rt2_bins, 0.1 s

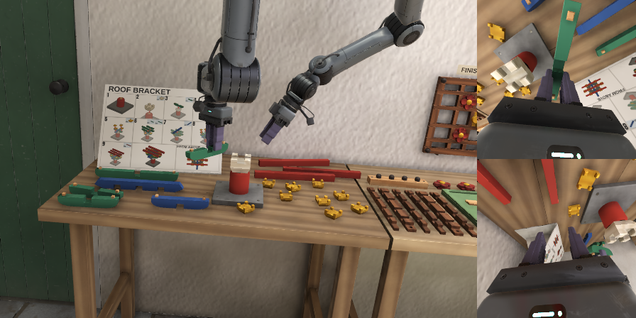R 391 -113 144, 26 46 -85, -88 48 0, 46. L 365 101 146, 0 0 -100, 96 27 0, 19. Base. Camera -670 707 508, 79 -53 -32, -54 -84 7

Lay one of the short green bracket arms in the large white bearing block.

0 128 128 128 128 128 128 131 124 125 136 128 127 113 255 128 128 128
